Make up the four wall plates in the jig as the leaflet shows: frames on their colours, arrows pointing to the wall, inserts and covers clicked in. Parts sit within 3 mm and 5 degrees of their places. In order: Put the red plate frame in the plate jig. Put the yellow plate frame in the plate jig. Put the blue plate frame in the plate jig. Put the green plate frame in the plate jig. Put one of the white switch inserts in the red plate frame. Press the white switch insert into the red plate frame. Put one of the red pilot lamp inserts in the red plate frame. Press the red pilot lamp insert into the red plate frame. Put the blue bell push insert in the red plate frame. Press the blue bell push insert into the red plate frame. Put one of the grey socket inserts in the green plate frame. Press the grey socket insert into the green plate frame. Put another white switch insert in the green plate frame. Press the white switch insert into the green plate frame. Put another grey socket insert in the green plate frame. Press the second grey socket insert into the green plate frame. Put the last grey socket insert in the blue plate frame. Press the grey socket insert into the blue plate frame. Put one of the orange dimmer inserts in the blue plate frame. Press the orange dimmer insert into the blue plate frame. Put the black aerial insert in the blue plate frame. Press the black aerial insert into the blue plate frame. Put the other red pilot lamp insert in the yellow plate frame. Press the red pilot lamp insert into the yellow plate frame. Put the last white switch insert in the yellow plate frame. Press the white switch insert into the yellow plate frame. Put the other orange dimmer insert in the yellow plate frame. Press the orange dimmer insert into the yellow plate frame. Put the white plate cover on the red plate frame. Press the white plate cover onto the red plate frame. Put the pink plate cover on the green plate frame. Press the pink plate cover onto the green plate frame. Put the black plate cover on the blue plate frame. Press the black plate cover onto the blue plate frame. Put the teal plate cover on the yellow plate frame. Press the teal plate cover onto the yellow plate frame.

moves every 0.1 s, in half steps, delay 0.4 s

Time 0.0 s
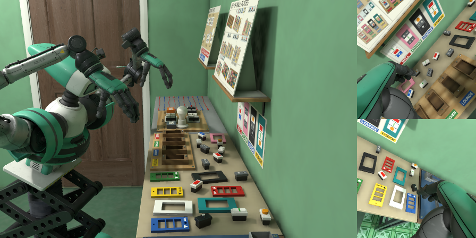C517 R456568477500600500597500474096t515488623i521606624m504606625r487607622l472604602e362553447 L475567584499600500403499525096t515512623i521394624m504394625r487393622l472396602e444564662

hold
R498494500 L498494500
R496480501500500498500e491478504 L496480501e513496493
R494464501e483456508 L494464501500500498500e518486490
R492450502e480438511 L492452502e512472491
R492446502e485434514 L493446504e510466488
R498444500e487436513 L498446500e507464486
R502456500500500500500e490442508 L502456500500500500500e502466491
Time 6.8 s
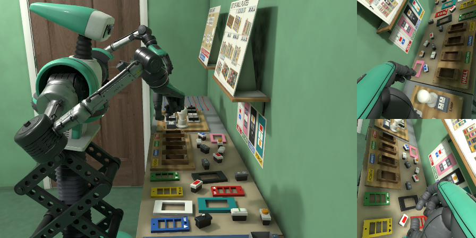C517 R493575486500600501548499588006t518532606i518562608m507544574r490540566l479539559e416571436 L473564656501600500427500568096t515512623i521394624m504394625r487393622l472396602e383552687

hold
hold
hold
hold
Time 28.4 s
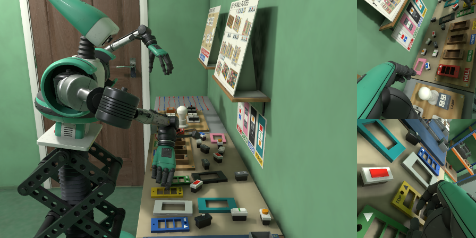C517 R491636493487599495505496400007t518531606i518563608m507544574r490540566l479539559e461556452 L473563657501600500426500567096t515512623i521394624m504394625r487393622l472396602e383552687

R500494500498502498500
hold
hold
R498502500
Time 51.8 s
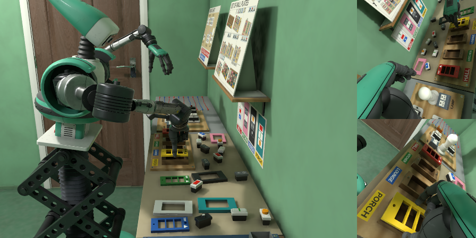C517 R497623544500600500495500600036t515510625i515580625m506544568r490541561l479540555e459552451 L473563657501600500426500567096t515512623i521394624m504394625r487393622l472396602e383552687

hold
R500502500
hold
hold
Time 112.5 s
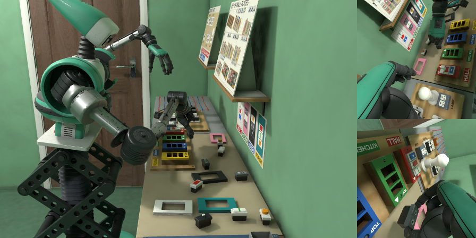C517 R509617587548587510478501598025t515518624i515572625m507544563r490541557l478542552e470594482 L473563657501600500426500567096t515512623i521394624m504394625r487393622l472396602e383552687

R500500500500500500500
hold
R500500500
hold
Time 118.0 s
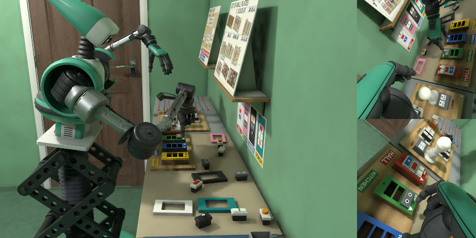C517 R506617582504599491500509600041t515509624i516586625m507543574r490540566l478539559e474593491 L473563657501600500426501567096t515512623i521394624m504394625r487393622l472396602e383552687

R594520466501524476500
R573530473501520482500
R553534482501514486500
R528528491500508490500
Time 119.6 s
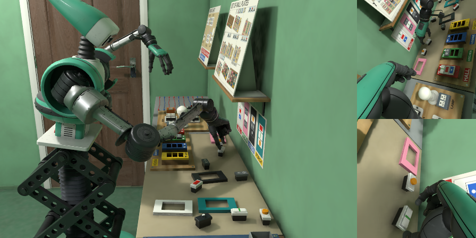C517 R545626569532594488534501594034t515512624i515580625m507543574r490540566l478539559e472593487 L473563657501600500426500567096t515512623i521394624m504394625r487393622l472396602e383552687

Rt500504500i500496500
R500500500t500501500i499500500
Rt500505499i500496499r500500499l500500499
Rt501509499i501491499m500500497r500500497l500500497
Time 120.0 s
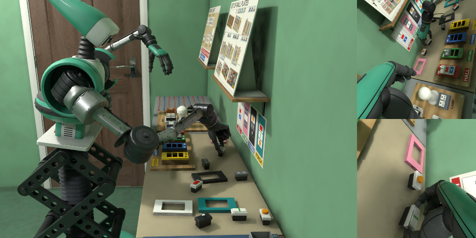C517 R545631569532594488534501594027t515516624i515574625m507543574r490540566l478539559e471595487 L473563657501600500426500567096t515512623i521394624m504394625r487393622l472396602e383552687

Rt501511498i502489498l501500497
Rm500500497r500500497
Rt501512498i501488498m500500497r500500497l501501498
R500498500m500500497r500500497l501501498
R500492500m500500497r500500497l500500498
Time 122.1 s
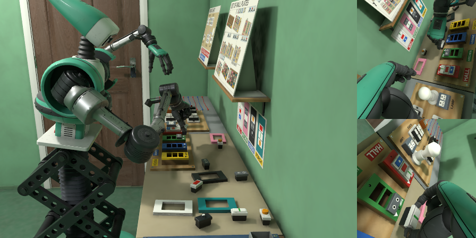C517 R503615590535594499502501600025t515518625i515572625m507545562r490542556l478542551e471595489 L473563657501600500426500567096t515512623i521394624m504394625r487393622l472396602e383552687

hold
hold
hold
R500502498500498500500
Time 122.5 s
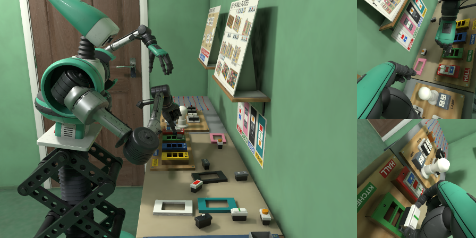C517 R495617594535594501496501600025t515518625i515572625m507545562r490542556l478542551e471598491 L473563657501600500426500567096t515512623i521394624m504394625r487393622l472396602e383552687

R500506498
R500508498
R500510498
R500510498
R500510500
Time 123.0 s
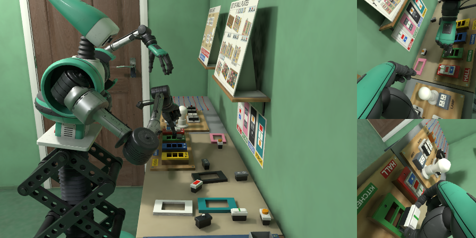C517 R495618594534594501495501600025t515518625i515572625m507545562r490542556l478542551e470598491 L473563657501600500426500567096t515512623i521394624m504394625r487393622l472396602e383552687

R500512500
R500512500
R500512500
R500514500
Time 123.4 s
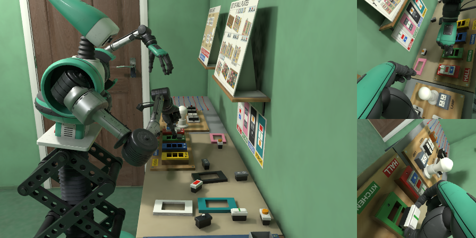C517 R495620594534594501495501600025t515518625i515572625m507545562r490542556l478542551e470598490 L473563657501600500426500567096t515512623i521394624m504394625r487393622l472396602e383552687

R502498500
hold
hold
hold
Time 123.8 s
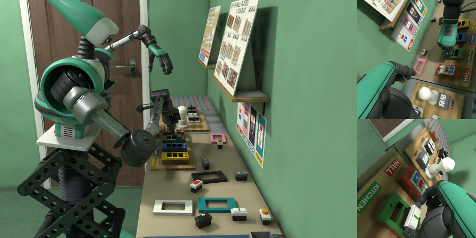C517 R494622594535594501495501600025t514518625i515572625m507545562r490542556l478542551e469599490 L473563657501600500426500567096t515512623i521394624m504394625r487393622l472396602e383552687

hold
hold
R500496498
R500492498
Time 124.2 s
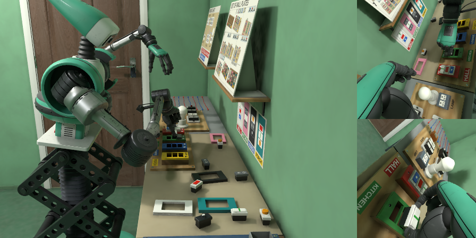C517 R495621594534594501495501600025t514518625i515572625m507545562r490542556l478542551e469599490 L473563657501600500426500567096t515512623i521394624m504394625r487393622l472396602e383552687

R500490500
R498492500
R500494500
hold
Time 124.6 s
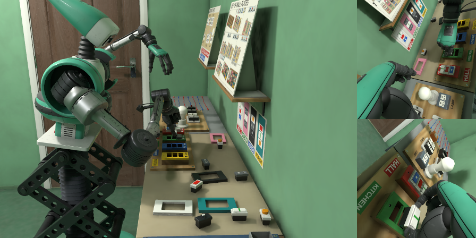C517 R495621594534594501495501600025t514518625i515572625m507545562r490542556l478542551e469599490 L473563657501600500426500567096t515512623i521394624m504394625r487393622l472396602e383552687

hold
hold
R500502500500500502500
R500506500500500506500
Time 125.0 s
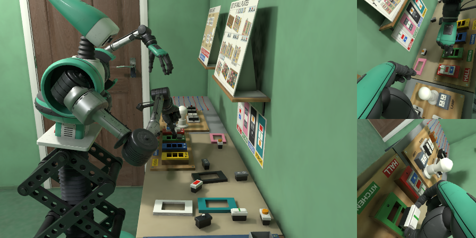C517 R495619594534594501495501600025t514518625i515572625m507545562r490542556l478542551e470598490 L473563657501600500426500567096t515512623i521394624m504394625r487393622l472396602e383552687

R500508500500500506500
R500508500
R498508500
R498510498
R500510498
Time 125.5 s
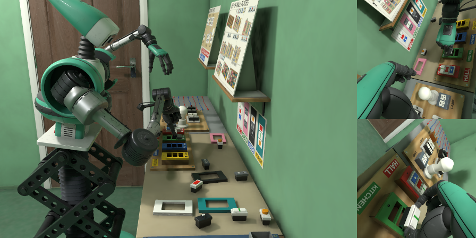C517 R495620594532595501495501600025t514518625i515572625m507545562r490542556l478542551e470598490 L473563657501600500426500567096t515512623i521394624m504394625r487393622l472396602e383552687

R500510500
R500508500
R500508500
R500508500
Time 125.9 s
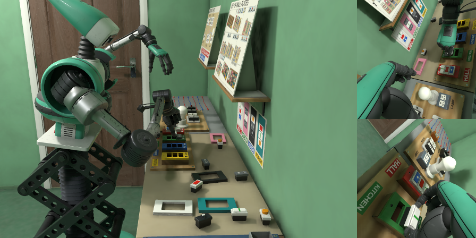C517 R494622593531595501495501600025t514518625i515572625m507545562r490542556l478542551e469599490 L473563657501600500426500567096t515512623i521394624m504394625r487393622l472396602e383552687

hold
hold
hold
R500500500t500506499i501494499
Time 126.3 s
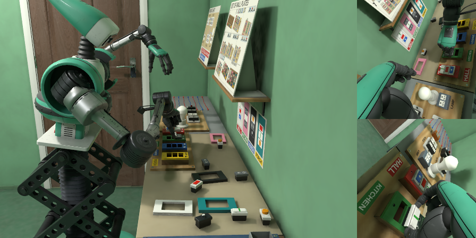C517 R494624594531595501495501600025t514518625i515572625m507545562r490542556l478542551e469600490 L473563657501600500426500567096t515512623i521394624m504394625r487393622l472396602e383552687

R500502500t499500500i500499500
R500504500t500499500i500501500
R500500500t500499500i500502500
R500486500t500498500i500502500
R500472498t500497500i500503500
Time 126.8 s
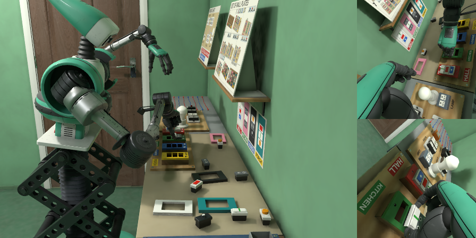C517 R494625594531595501495501600025t515518625i515572625m507545562r490542556l478542551e468600490 L473563657501600500426500567096t515512623i521394624m504394625r487393622l472396602e383552687

R502470494498500506500t500493500i500508500m500499504r500500503l500498502
R503476488495500512500t500493500i500509500m500498507r500499504l500499502
R507484472491500528500i500507500m500498508r500497505l501498505
R512492458486502539500t501498500m500500506r500499505l500500504
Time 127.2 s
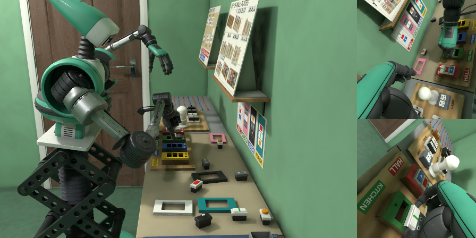C517 R494624594532595501495501600029t514516625i515575626m507545562r490542556l478542551e468600490 L473563657501600500426500567096t515512623i521394624m504394625r487393622l472396602e383552687

R512500460486502539500m500501505r500500504l500499502
R507508472489500530500r500501503l500500502
R503520486493500516500r500500502
R502530496t500501500r500500502
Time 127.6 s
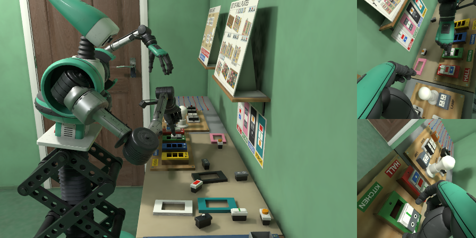C517 R495619591522598497495504600039t514509625i515584626m507543569r490541560l478540554e471597490 L473563657501600500426500567096t515512623i521394624m504394625r487393622l472396602e383552687

R500536498l501500502
R500544496
R500544496i501503501
Ri501504501l500499501
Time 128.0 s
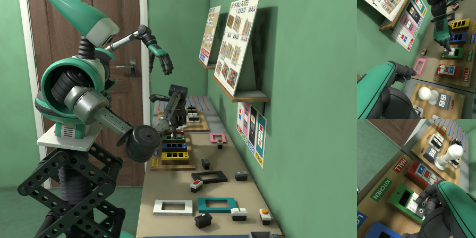C517 R496621584501600490495510599041t515508625i515584625m507544574r490541565l478540557e472596490 L473563657501600500426500567096t515512623i521394624m504394625r487393622l472396602e383552687

Ri501505501
Ri501506501
Ri502507502
Ri502508502
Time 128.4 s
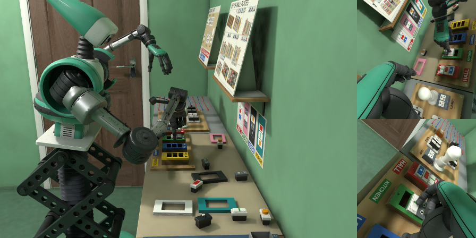C517 R495622585501600495495505600039t515509625i514581624m507544574r490540566l479540559e470597489 L472563657501600500426501567096t515512623i521394624m504394625r487393622l472396602e383552687

R500536494
R500514494i502509501
R500492496
R500484498i501507501
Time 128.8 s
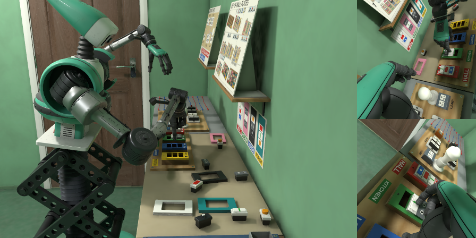C517 R496622585501600496495504600038t515509625i515581625m507544574r490540566l479539560e470597489 L472563657501600500426500567096t515512623i521394624m504394625r487393622l472396602e383552687

R504480494494498498500i500502500
R515476473498498496500i499496500
R530474449502496494500i499494499
R549478424504492492500
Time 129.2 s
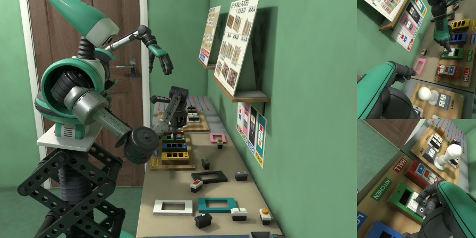C517 R496621584500600492495508600041t515509625i516588626m507544574r490540566l479539560e471596489 L473564657501600500426500567096t515512623i521394624m504394625r487393622l472396602e383552687

R564488403506490490500
R573496387508490490500
R577502381509490488500
R575512385509492488500
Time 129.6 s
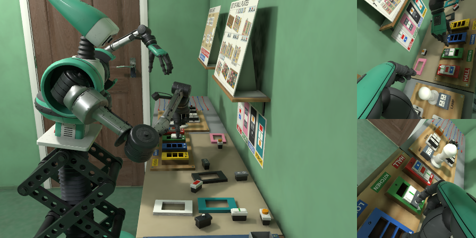C517 R500616577503600492493508599041t515509625i515586626m507544574r490540566l479539560e472594486 L473563657501600500426501567096t515512623i521394624m504394625r487393622l472396602e383552687

R569522395506492490500
R554530416504494492500
R539534442502494494500
R521528469502496496500
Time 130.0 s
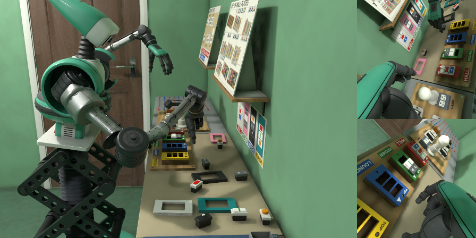C517 R516615553511599499486503599040t515509625i515585625m507544574r490540566l479539560e466591472 L473563657501600500426500567096t515512623i521394624m504394625r487393622l472396602e383552687

R509518488
R500508498
hold
hold
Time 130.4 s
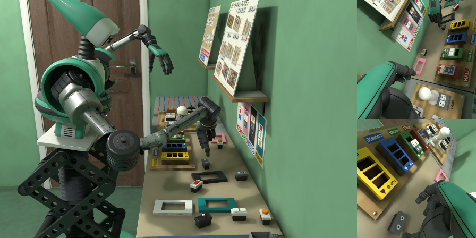C517 R526621538516599503481500598040t515509625i515585625m507544574r490540566l479539560e461591465 L473563657501600500426500567096t515512623i521394624m504394625r487393622l472396602e383552687

R500500500
R500502500i500497500
R498514500t500503500i500495500
R494526500i500495500
R494532500t500503500i500495500
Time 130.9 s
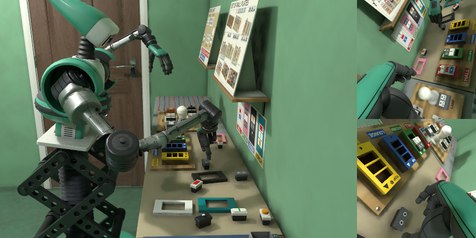C517 R527623537516599504481499598040t515509625i515585625m507544574r490540566l479539560e461591465 L473563657501600500426500567096t515512623i521394624m504394625r487393622l472396602e383552687

R498532500t500503500i500495500
R500524500t500503500i500495500
R500516500t500503500i500495500
Rt500504500i500495500
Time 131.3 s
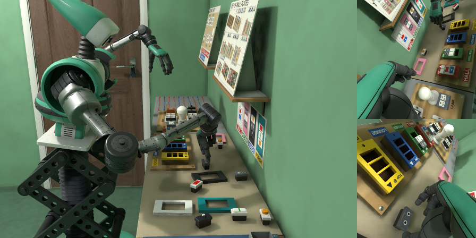C517 R526626537516599504481499598035t515511625i515580625m507544574r490540566l479539560e460592465 L473563657501600500426500567096t515512623i521394624m504394625r487393622l472396602e383552687

Rt500505500i500495500
Rt500500499i499500500
Rt500504499i500496499l500500499
Rt500508499i501492498m500500497r500500497l501500498
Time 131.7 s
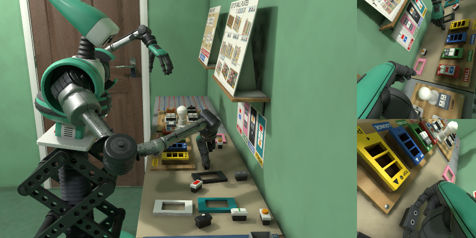C517 R526631537516599504481500598029t515515625i515573625m507544574r490540566l479539560e459594465 L473563657501600500426500567096t515512623i521394624m504394625r487393622l472396602e383552687

Rt501512499i502488498l501500497
Rm500500497r500500497
Rt500512498i501488498m500500497r500500497l501500497
Rm500500497r500500497
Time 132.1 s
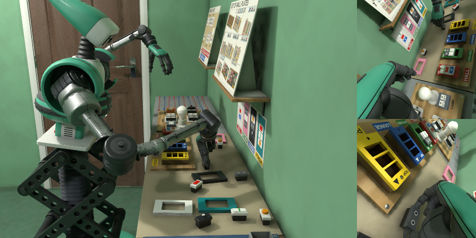C517 R526631537516599504481500598027t515516624i515572625m507544574r490540566l478539559e459594465 L473563657501600500426500567096t515512623i521394624m504394625r487393622l472396602e383552687

R500494500m500500497r500500497l501501498
R500484502t501512498m500500497r500500497l500500498
R496470506
R489458514m500500497r500501497l500500498e510484496
